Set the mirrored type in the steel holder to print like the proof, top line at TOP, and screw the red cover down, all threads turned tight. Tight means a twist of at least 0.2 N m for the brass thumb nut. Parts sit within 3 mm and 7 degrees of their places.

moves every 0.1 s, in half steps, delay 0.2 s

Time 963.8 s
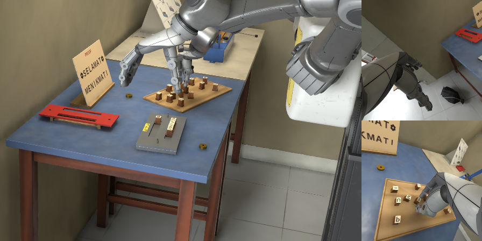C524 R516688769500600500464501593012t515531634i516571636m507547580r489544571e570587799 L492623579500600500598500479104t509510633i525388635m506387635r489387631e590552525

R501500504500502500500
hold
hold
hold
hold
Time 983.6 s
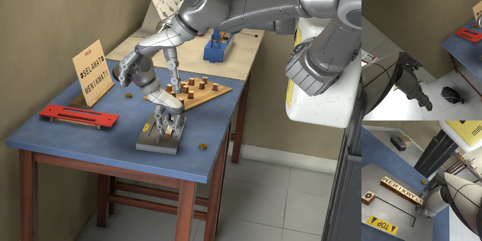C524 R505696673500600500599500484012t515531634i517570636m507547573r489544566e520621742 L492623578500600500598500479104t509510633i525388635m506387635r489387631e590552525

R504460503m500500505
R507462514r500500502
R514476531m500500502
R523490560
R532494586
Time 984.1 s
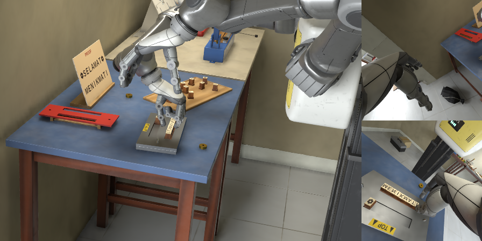C524 R506688676500600500599500484012t515531634i516571636m507547579r489543571e520615746 L492623578500600500598500479104t509510633i525388635m506387635r489387631e590552525

R539492608
R545492621
R547492630
R549494632
R549496632
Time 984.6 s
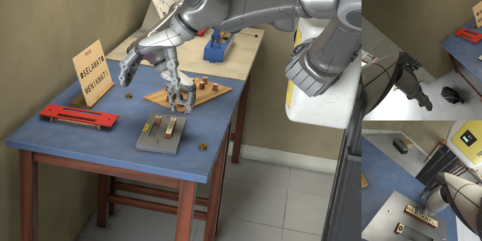C524 R516686703499600499599501484012t515531634i516571636m507546579r489543571e533610771 L492623579500600500598500479104t509510633i525388635m506387635r489387631e590552525

R547496632e581472584
R549498632 Le491500496
R549500632
R549502632
R547500632
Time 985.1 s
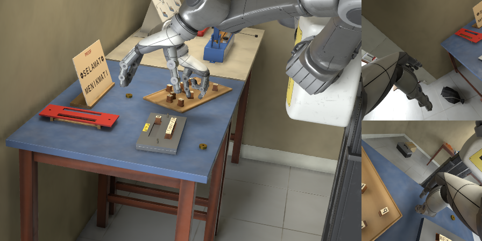C524 R528686738500600499599500484012t515531634i516571636m507546579r489543571e556604794 L492623578500600500598500480104t509510633i525388635m506387635r489387631e590552525

R547502632
R547504632e585476535
R547504632
R547504632
R546506628
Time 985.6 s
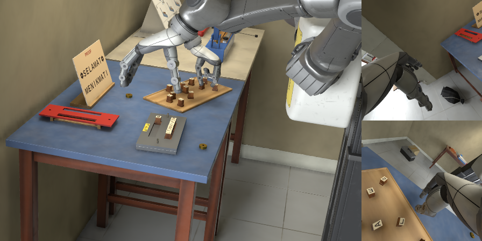C524 R540687772500600499599500484012t515531634i516571636m507546579r489543571e581599806 L492623579500600500598500479104t509510633i525388635m506387635r489387631e590552525

R543506619
R537506599
R528504573
R517504548
R509502526
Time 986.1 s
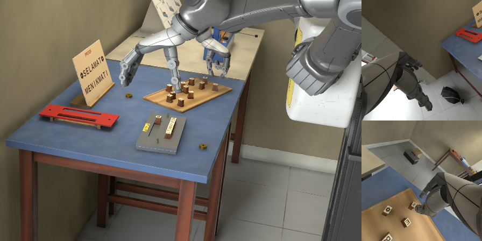C524 R550688800500600499599500484012t515531634i516571636m507546579r489543571e595596809 L492623579500600500598500479104t509510633i525388635m506387635r489387631e590552525

R504500509
hold
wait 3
R500498498
hold
hold
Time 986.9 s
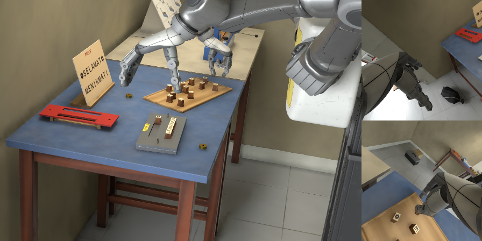C524 R551689803500600500599500484012t515531634i516571636m507546579r489543571e596596809 L492623579500600500598500479104t509510633i525388635m506387635r489387631e589552525

R500498498
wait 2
R493496476500502500500
R484496456e475496495
R486496460500502500500e475496495
R492498478e484500497
R498500491e496508501
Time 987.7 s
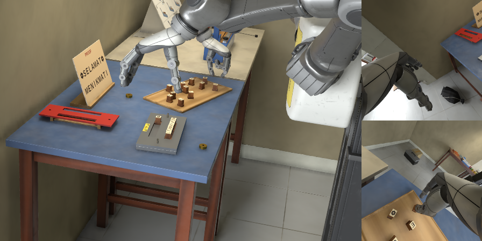C524 R549688798500600500599500484012t515531634i516571636m507546579r489543571e593596809 L492623579500600500598500480104t509510633i525388635m506387635r489387631e589552525

Re498508502
hold
hold
R504514501
R507532504
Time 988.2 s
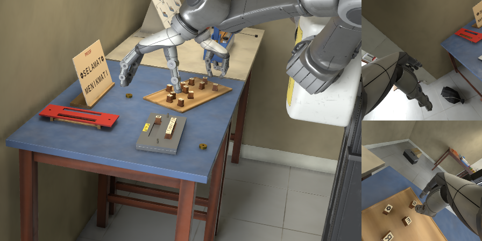C524 R548689796500600500599500483012t515531634i516571636m507546579r489543571e593597809 L492623579500600500598500480104t509510633i525388635m506387635r489387631e589552525

R507540504
R506538501
R502526498
R502512498
hold
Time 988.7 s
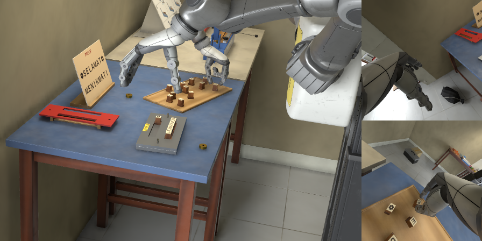C524 R549697797500600500599499483012t515531634i516571636m507546579r489543571e591601809 L492623579500600500598500480104t509510633i525388635m506387635r489387631e589552525

hold
hold
Rt501504500i501496500
R500498500t501505500i501494500
Rt501505500
Rt501505500i500495500
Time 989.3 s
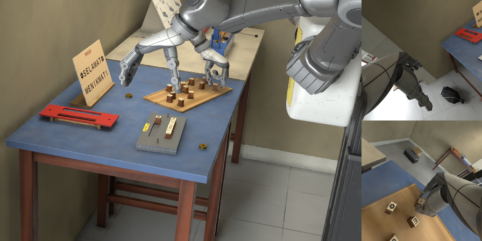C524 R549698797500600500599500483009t516533634i517569636m507546580r489543571e591601809 L492623579500600500598500479104t509510633i525388635m506387635r489387631e589552525

Rt501506498i501493498r500500499
Rt501513496i502487495m500500497r500500497
R502490500t501515495i502484494
R502476498t501516495m500500496r500500497
R502462498t502517494i503484494m500500497r500500497
